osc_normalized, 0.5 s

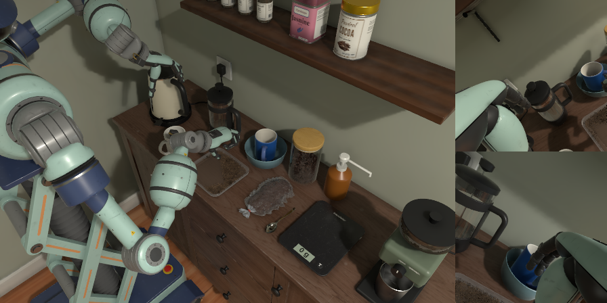R 518 -258 123, 33 0 -94, 94 -5 33, 58, tips 15 10 125, 23 82 126, 6 83 126, -10 40 66. L 449 -66 315, 0 0 -100, -100 0 0, 96, tips 15 12 123, 21 -106 124, 4 -106 125, -13 -107 122. Camera -35 -908 950, 46 54 -70, 73 -68 -4

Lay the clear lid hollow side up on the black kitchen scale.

[-0.591, 0.114, -0.354, -0.006, -0.312, 0.054, -0.16, 0.000, 0.003, 0.000, 0.006, 0.001, 0.000, 0.000, 0.000, -0.006, 0.000, -0.006, -0.001, -0.001, 0.000, 0.000, 0.000, 0.000, 0.000, -1.00, 0.000, 0.000, 0.000, 0.000, 0.000, 0.000, 0.000, 0.000, 0.000, 0.000, 0.000, 0.000]
